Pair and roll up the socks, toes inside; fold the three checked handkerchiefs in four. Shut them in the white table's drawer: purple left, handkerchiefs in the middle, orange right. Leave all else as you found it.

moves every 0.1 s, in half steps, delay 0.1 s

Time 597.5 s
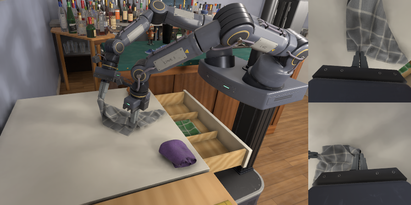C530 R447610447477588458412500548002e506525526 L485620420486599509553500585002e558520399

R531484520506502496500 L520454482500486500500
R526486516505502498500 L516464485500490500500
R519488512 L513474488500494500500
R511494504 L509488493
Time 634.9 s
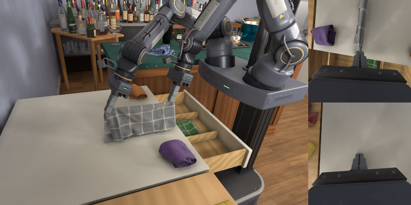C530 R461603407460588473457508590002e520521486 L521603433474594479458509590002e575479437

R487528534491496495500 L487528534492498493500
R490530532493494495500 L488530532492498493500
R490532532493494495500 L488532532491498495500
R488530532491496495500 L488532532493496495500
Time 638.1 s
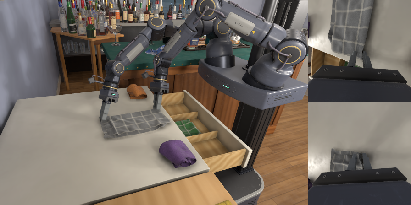C530 R449629433480585451450534579018e506544516 L509629459492589456455536582018e555513464

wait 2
R500498506 L500498506
R497496514 L497498514
R494492521 L494494521e496510500
R493486523 L491488524
R491474524506504502500e498486516 L490476526506502502500
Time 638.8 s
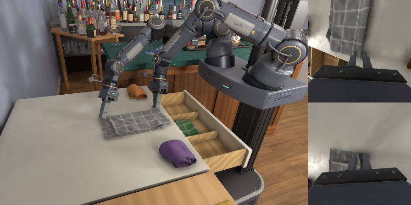C530 R448629436480585451450534579018e505544518 L508629462492589456455536582018e555514465

R491462524509506505500e499466508 L492464527512502502500
R493448519512506507500 L492448521516504504500
R497442514513504505504 L496444511514506503504
R496442516513500505500 L499440502516512504500
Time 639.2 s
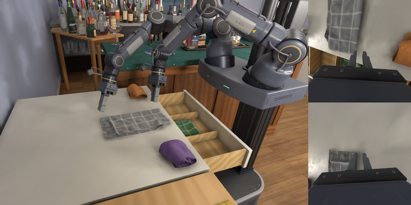C530 R445622441476587456452528583018e505536521 L506622467490592463456530585018e556509462

R498450523514496503509 L504444489516520502509
R502460524513490501500 L511450466515526499500
R503464525511486500504 L515454444514528497504
R505470526510486502500 L518460430511528498500
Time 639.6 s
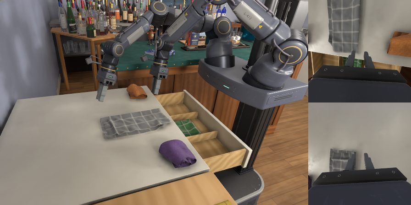C530 R445611446475590464449519584027e507527521 L506610465485596475468519593027e561496451

R510476523508486501505 L520468426511526498505
R512480524508486501500 L521474422511526498500
R513486522508486501500 L519478422511526498500
R514490520510482502500 L517486421510530497500
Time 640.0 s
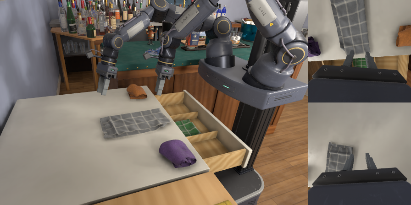C530 R446606451478592468440513579036e507522525 L510603449482598487488511599036e567487431

R520494520511478500500 L515492422508532495500
R523496519511474500500 L509498424507534494500
R524498520510470502503 L508500424504536495503
R529500520510466502500 L507500426501536496500
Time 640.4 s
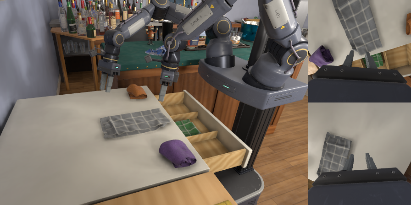C530 R450605456483595472426507567036e508520528 L512601430484599499515504599036e574488406

R533498521510466502500 L504500422500536494500
R535498520510466502500e501498520 L500502421502536494500e519536428
R535498520508468501500 L500504427502534494500e516538435
R530498516506476500500 L501504442501528496500
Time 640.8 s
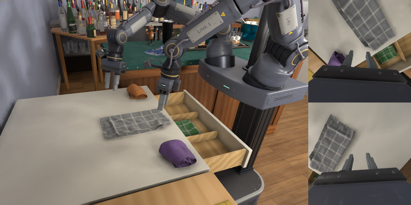C530 R457605460489596475411501546039e508518533 L513602413489599504541501591039e578494392

R522498510506482500500 L500502460501520498500
R512498507 L499502480501510498500
L500500496
hold
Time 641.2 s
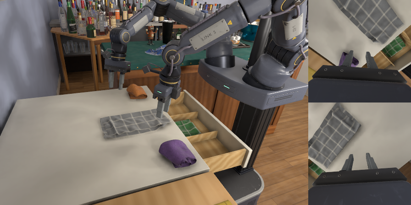C530 R460605462491597478407500536039e509517534 L512602406491599506552499585039e579497388

hold
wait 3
L501498503
hold
hold
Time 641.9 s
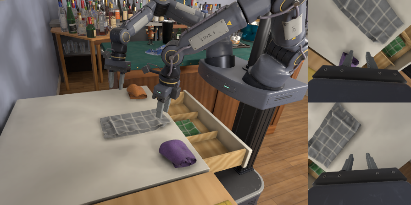C530 R460605462491597478407500536039e509517534 L512602406491599506552500586039e579497388

hold
R508500495500492500500 L495502502498508499500
R516502491502482501500 L486508503498514499500
R523506485503474499500 L476514506498522499500
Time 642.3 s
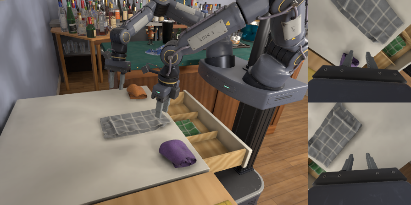C530 R462605461492597478405500531039e509518534 L511603407492600505556500583039e577499388

R528508483503468499500 L473520509498526499500
R531514480504464500500 L470524512496530499500
R531518480504466501500 L470526512497530497500
R531520475502466501500 L469530514497528497500
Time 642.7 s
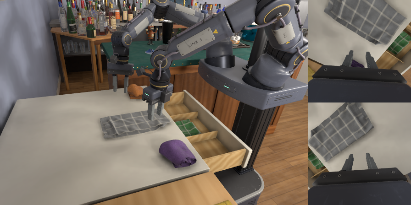C530 R467608458498598479400500509039e508520532 L505607409494600505570500571039e573504389

R531522475503466499500 L472534513498528499500
R533528476504464500500 L473538515498530499500
R533532474504466500500 L472540517498528499500
R531538473504466501500e494538472 L471544519500528500500
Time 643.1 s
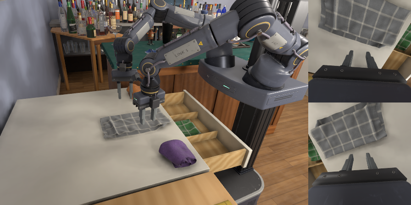C530 R474614451504598482402500480039e507525525 L497617412498600505585500552039e563516392

R529542475506470502500 L475546516499526502500
R525536480504476501500 L482540514499520502500
R519524484502484501500 L488526510499514502500
R508512495502492501500 L494512504500508500500
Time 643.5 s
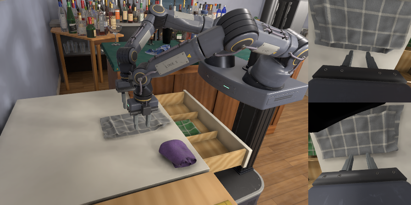C530 R479622447506599485407500462039e506531520 L493625415498600505592500538039e559525395

hold
hold
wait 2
R504510501 L504504501
R502522505 L504512501
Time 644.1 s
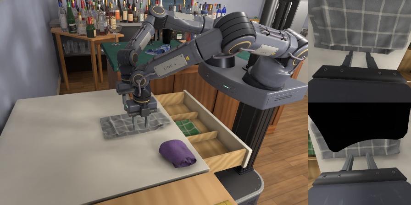C530 R479623447506599486408500461039e506532519 L492626415498600505593500537039e558526395

R503528508 L504516501
R502524505 L504512501
R503514503 L504506501
hold
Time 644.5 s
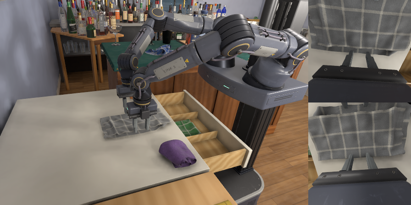C530 R479628447506599486408500461039e506535519 L493629415498600505593500537039e558528396

hold
hold
R502500501
hold
R501500503
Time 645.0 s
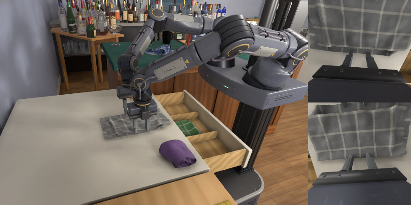C530 R479629448506599486408500461039e506535519 L493629415498600505593500537039e558528396

R501500503
hold
hold
R502504501 L502504501
R502510501 L502510501
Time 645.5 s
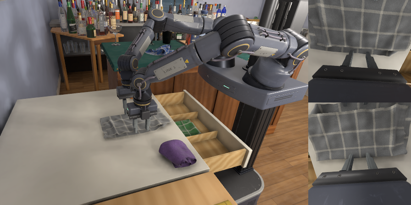C530 R479629448506599486408500461039e506535519 L493629415498600505593500537039e558528396

R502514501 L502514501
R502514501499500502497 L502512501
L502506501
L502502501499500502497
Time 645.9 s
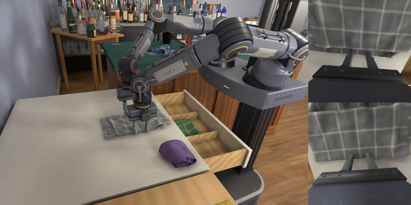C530 R479632448506599486408500461039e505537519 L493632415498600505593500537039e557529396

L502502501500500500509
L502502501500500500500
hold
hold
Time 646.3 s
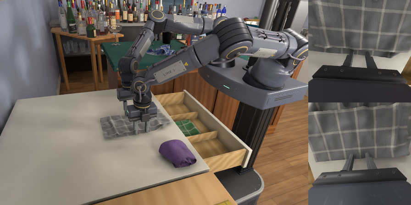C530 R479632448506599486408500461036e505537519 L493632415498600505593500537036e557530396

R502504501500500500503
hold
hold
R502504501500500500496 L504502501500500500493
hold
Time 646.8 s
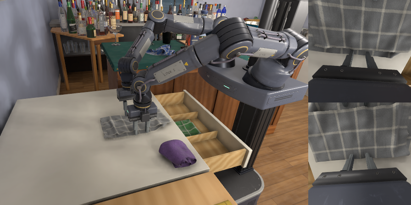C530 R479632448506599486408500461038e505537519 L493632415498600505593500537038e557530396

hold
L502502501500500500504
hold
hold
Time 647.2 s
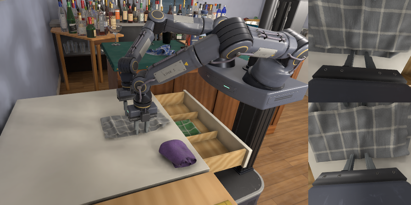C530 R479632448506599486408500461032e505537519 L493632415498600505593500537031e557530396

R502504501500500500493 L502502501500500500494
hold
hold
hold
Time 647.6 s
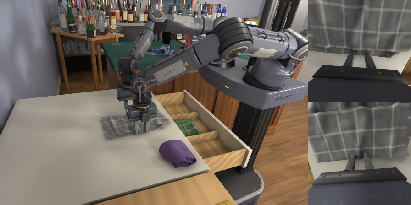C530 R479632448506599486408500461025e505537519 L493632415498600505593500537032e557530396

hold
hold
R502504501498500499495 L502502501500500500494
hold
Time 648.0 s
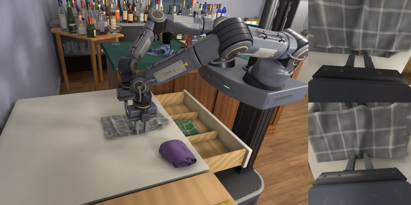C530 R479632448506599486408500461025e505537519 L493632415498600505593500537020e557530396

hold
hold
hold
hold
R504504500500500500494 L504502501500500500495
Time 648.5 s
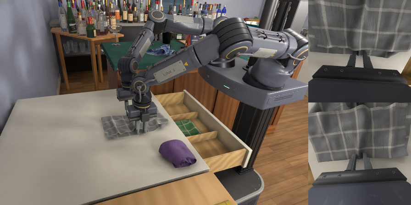C530 R479632448506599485408500461020e505537519 L493632415498600505593500537020e557530396

hold
hold
hold
hold
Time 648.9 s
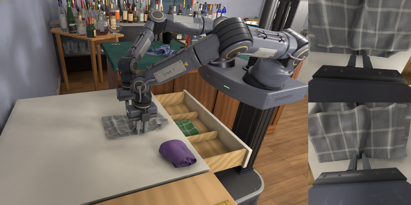C530 R479632448506599485408500462015e505537519 L493632416498600505593500537015e557530396

hold
R502504501500500500495 L502502501500500500495
hold
L501502503
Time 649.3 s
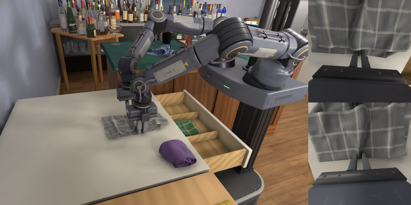C530 R479632448506599485408500462015e505537519 L493632416498600505593500537010e557530396

hold
hold
hold
R504504501500500500497 L502502501500500500497
hold
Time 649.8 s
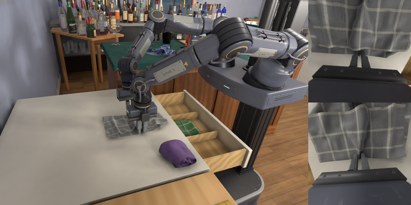C530 R479632448506599485408500462005e505537519 L493632416498600505593500537010e557530396

R503504499500498500504
hold
R502504501500500500500
hold
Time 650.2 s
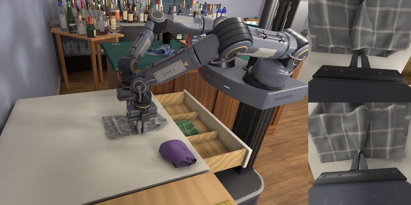C530 R479632448506599486408500461006e505537519 L493632416498600505593500537010e557530396

R504504501500500500497
hold
hold
R502504501500500500509
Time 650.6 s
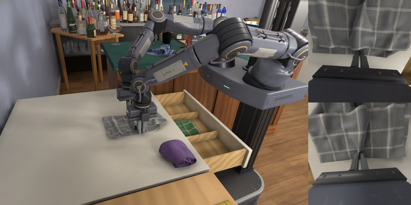C530 R479632448506599486408500461005e505537519 L493632416498600505593500537005e557530396

hold
hold
R502504501500500500495 L503502503500500500495
hold
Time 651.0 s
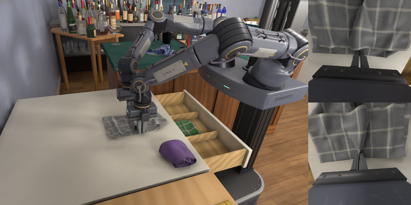C530 R479632448506599486408500461005e505537519 L493632416498600504593500537005e557530396

hold
hold
hold
hold
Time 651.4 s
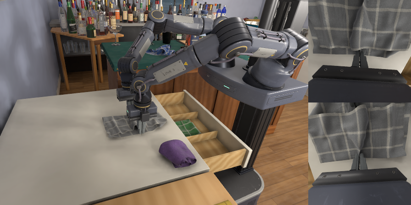C530 R479632448506599486408500461002e505537519 L493632416498600504593500537002e557529396

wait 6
R504498501 L502496501
R504490501 L502488501
R502480501 L504480501
R503472499 L504474501
R502470501 L504472501
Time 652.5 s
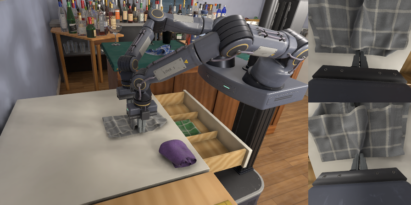C530 R479628448506599486408500461002e506534520 L493628416498600505593500537002e558527396

R504472501 L504472501
R504472501e500490504 L504472501
R504474501e500492504 L504472501
R503480503e500494504 L504478501
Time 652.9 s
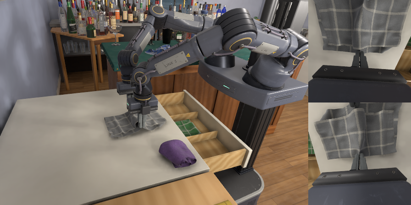C530 R480623448506599486408500461002e506532521 L493623416498600504593500537002e559524396

R504486501e500498504 L504484501
R502492501
hold
hold
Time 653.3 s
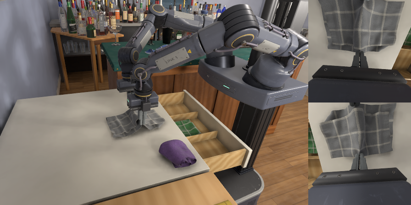C530 R480621448506599486408500461002e506530522 L493621416498600505593500537002e560521396

hold
R502498501
hold
R502496501
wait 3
R502486501 L502484501
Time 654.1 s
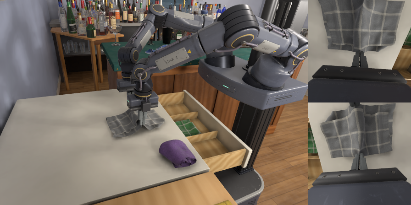C530 R480621448506599486408500461002e506530522 L493621416498600505593500537002e560521396

R502470501 L502470501
R504454500 L502454501e511482494
R504446500 L504446501
R504442501 L504442500500498500500
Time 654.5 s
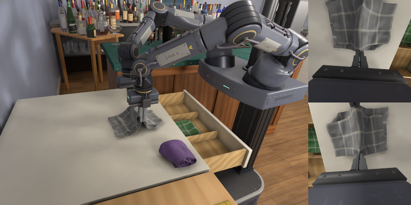C530 R480614448506599486408500461002e507525523 L493614416498600505593500537002e562517395

R506442502 L504442501
R506442502 L507442503
R509444504 L509444505
R517446506 L516446508
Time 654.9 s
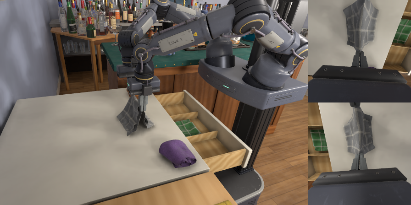C530 R481601449506599486408500461002e509517525 L494601416498600504593500538002e565509395

R525454512502502501500 L525452512
R538464519e510472523 L537464516
R547476522502502501500 L543476521500502500500
R550486526502502501500 L547486522
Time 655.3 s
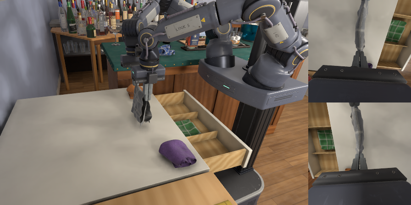C530 R487593451505599486407500462002e511510530 L500593419498600504593500538002e571501394

R552490526502502501500 L549490523502504501500
R552494526502502501500 L550494526
R552498526 L550498526
R551500528503502499500 L549500527
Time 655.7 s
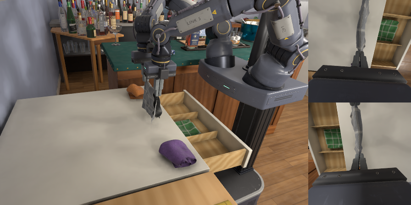C530 R496591456504599487407499464002e514504534 L509591424498600505593500536002e575496394

R553500529e511482521 L549500527500502500500
R553500529502502501500e512482519 L549500527e515484499
R553500529502502501500e514480518 L551500528e515486499
R551502528 L552502526501502498500
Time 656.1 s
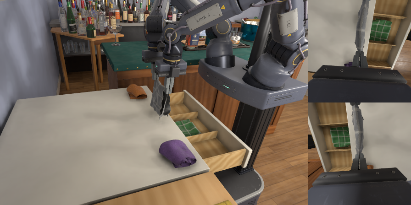C530 R509591463504599489406500465002e518498540 L521591430498600505594501535002e580490394

R552504526502500501500 L553504524
R551510524 L552510522
R550520519 L549520518
R542532514 L541534516
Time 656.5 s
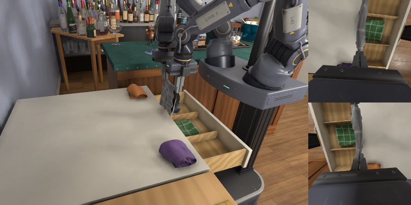C530 R519593468503599490406500465002e521494541 L532593435498600505594500534002e583487395

R529542509 L528542511
R516552504 L517550506
R506554502e477532483 L506554502
R502556501e475538482 L502556501
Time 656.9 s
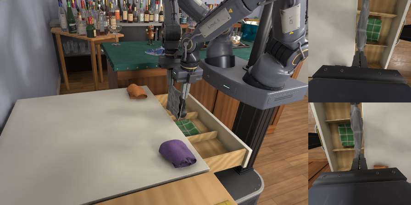C530 R525603470504599490406500465002e518499538 L537603437499600505594499534002e578491396

R502554501e477534481 L502554501
R502542501e484526481 L502542501
R502526501e490518488 L503528499
R502512501e496510494 L503514499
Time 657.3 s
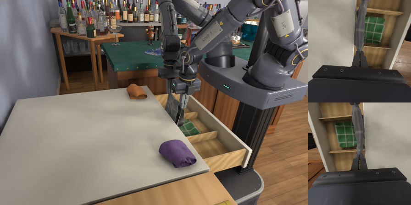C530 R525614470504599490406500465002e514504534 L536614437499600505594499534002e572496397

R502504501e499506497
Re498504499
hold
hold
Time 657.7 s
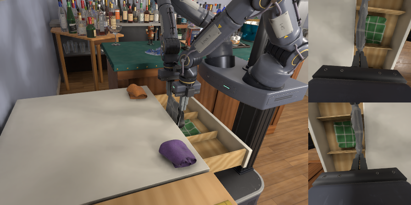C530 R525615470504599490406500465002e514505534 L537615437498600505594500534002e572496397

hold
hold
hold
hold
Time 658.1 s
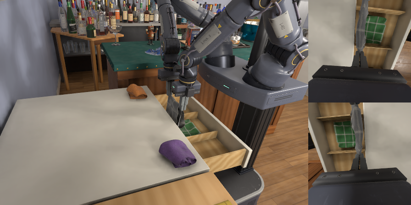C530 R525615470504599490406500465002e514505534 L537615437498600505594500534002e572496397

hold
hold
hold
hold
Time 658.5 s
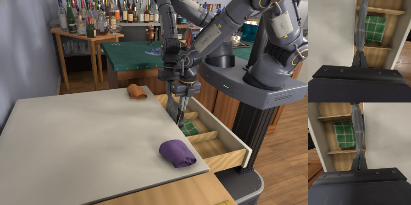C530 R525615470504599490406500465002e514505534 L537615437498600505594500534002e572496397

hold
hold
hold
hold
